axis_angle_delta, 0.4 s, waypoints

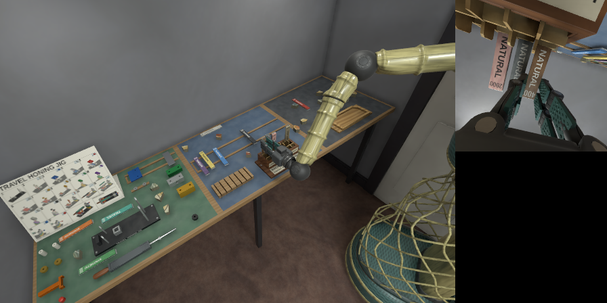R 835 205 147, 93 -36 -3, 36 93 0, 24. Base. Camera 415 940 954, 49 -52 -71, -80 -59 -11

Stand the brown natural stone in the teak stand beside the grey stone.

position: -0.1 0.0 0.0; rotation: -0.03 1.00 0.00 0.7; gripper: 3.8
base: 0.0 0.0 0.0
